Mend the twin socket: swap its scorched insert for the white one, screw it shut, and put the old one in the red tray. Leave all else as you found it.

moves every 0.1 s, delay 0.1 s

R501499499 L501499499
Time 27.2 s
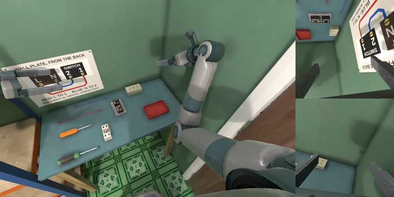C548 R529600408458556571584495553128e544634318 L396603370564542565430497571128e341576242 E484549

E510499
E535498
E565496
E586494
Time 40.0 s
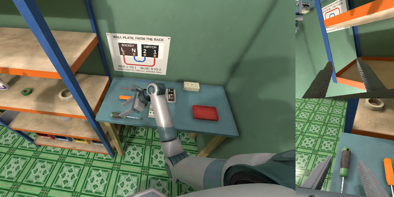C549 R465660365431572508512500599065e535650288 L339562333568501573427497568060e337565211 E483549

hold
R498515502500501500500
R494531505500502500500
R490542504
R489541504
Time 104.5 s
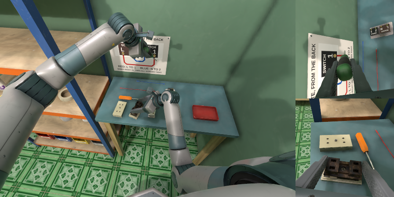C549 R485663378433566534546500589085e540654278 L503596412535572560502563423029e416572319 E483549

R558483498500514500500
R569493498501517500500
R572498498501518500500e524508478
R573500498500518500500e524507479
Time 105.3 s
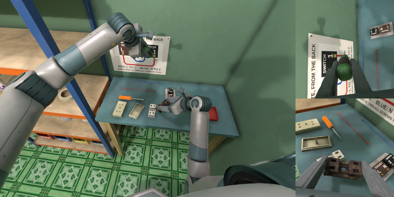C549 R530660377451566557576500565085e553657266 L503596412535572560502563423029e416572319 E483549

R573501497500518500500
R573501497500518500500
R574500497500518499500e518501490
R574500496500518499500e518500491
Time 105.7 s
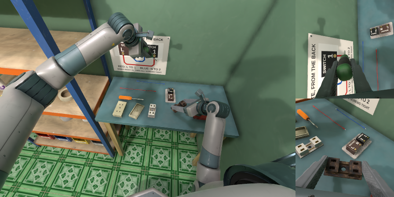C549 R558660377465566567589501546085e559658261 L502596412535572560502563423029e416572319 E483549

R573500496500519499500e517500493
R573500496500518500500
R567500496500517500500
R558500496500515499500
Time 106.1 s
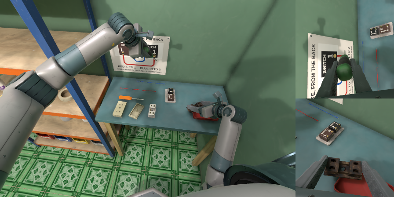C549 R579661376478566572596501529085e565658259 L502596412535572560502563423029e416572319 E483549

R542499497501511499500
R524499498
hold
R502499499500501500500
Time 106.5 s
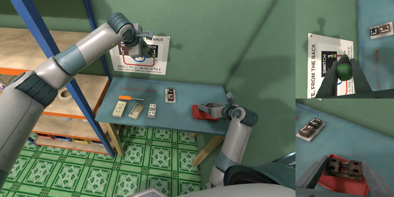C549 R590661375485566574598500520085e566658259 L502596412535572560502563423029e416572319 E483549

hold
hold
R503510498500499500500
R507521498
R507529498
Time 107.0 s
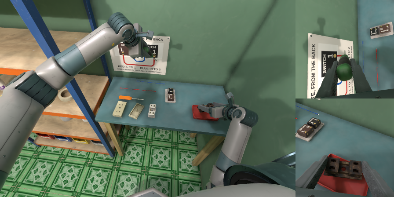C549 R590663375485566573598500520085e567658258 L502596412535572560502563423029e416572319 E483549

R505528498500499500500
R501522498e499500491
R500515498e500500494
R499508498e500500497
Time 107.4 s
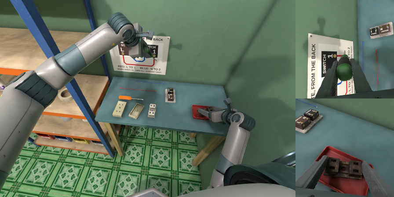C549 R592672375484566573598500521085e566658255 L502596412535572560502563423029e416572319 E483549

hold
hold
hold
R500499499500500500500
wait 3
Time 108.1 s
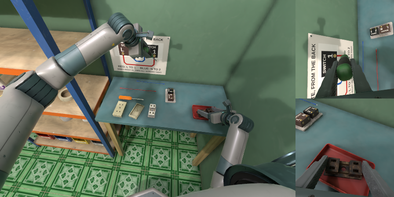C549 R592673375484566573598500521085e567658254 L502596412535572560502563423029e416572319 E483549

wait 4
R499499499500500500525
hold
hold
hold
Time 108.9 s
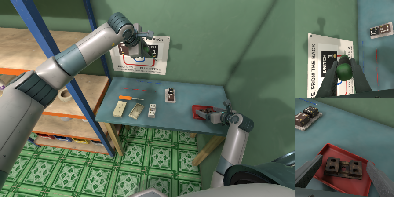C549 R592673375484566573598500521110e566658254 L502596412535572560502563423029e416572319 E483549

R499495498
R500481493
R497467488500498499500
R486457486500493499500
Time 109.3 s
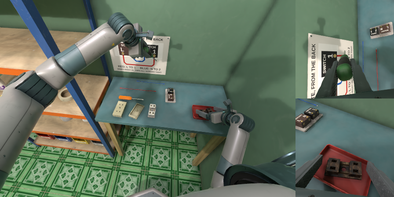C549 R592669373484566573598500521110e567658254 L502596412535572560502563423029e416572319 E483549

R471457488500487500500
R456469495500481500500
R447484500500477501500e515497513
R443494504500475500500e513497514
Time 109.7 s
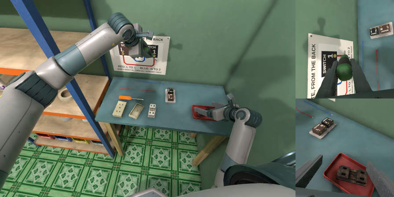C549 R580658371471566569592500538110e572657257 L502596412535572560502563423029e416572319 E483549

R442498505500475501500e510497517
R442499505500475501500e507498520
R441499504500475501500
R442499503501475500500
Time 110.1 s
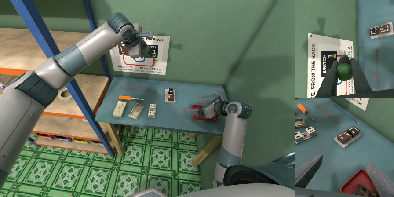C549 R561658373452566558578500563110e575656263 L502596412535572560502563423029e416572319 E483549

R442498503501475500500
R443499503500476500500
R443499503500476500500
R444499503500476501500
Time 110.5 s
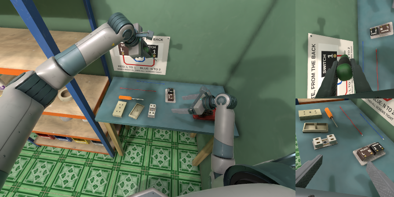C549 R542658375438566543557500582110e575655272 L502596412535572560502563423029e416572319 E483549

R444499503500475501500
R444498503500475501500
R446498502500476500500
R450498502501478500500
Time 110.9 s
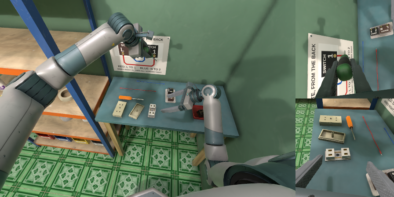C549 R523658376428566523531501595110e573652285 L502596412535572560502563423029e416572319 E483549

R458499501501481500500
R472499500
R486499499500494500500
hold
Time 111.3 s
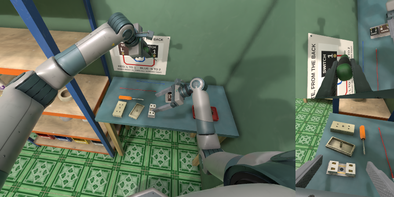C549 R512658377425566511515500599110e570650292 L503596411535572560502563423029e416572319 E483549

R499498499
hold
hold
R496508499
R492522499
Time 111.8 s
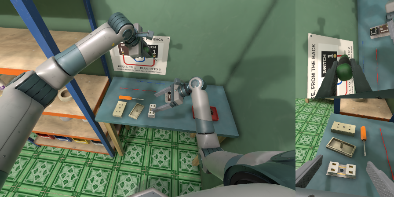C549 R512659377425566510514500599110e570649293 L502596412535572560502563423029e416572319 E483549

R488534499
R487538500
R489533500
R491524499
